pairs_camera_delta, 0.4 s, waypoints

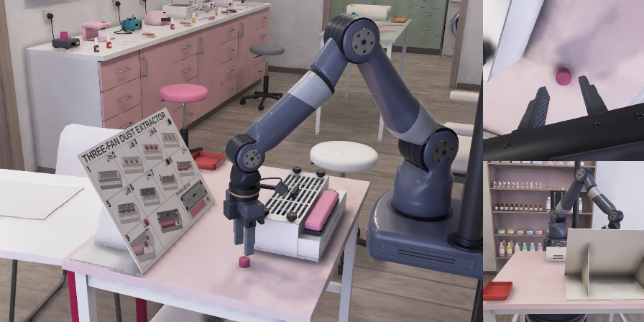R 5 191 1369, -1 93 36, 42 33 -84, 44. Base. Camera 718, 2 -94 -35

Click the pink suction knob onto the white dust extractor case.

position x=+1 y=+35 z=+13 rotation rx=-0.5 ry=+0.3 rz=+0.3 | base forward=+0 left=+0 turn_left=+0.0
